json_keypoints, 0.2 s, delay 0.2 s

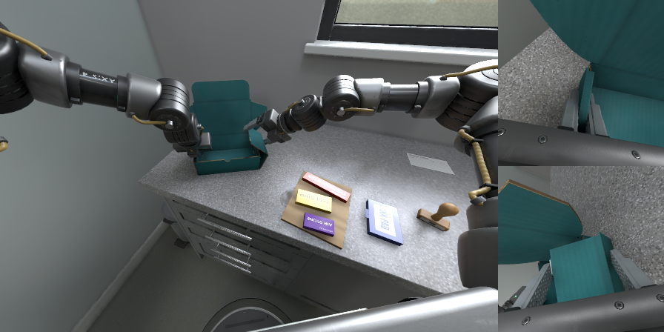R 631 -109 86, 52 59 -62, -1 -72 -69, 84. L 639 104 34, 59 0 -81, -1 -100 -1, 9. Base. Head -8 44. Camera 130 -12 425, 71 -10 -70, -14 -99 0
{"right": {"points": [568.7, -179.9, 160.3, 631.8, -71.9, 122.3, 630.7, -146.7, 50.1]}, "left": {"points": [568.2, 103.2, 131.3, 638.5, 89.2, 33.9, 638.7, 117.9, 34.2]}, "base": [0.0, 0.0, 0.000], "head": [-0.141, 0.770]}

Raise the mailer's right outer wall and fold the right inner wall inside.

{"right": {"points": [561.6, -158.1, 155.1, 636.3, -61.9, 113.9, 635.5, -131.4, 53.3]}, "left": {"points": [567.4, 103.2, 125.4, 638.3, 91.0, 28.6, 638.9, 115.2, 29.1]}}
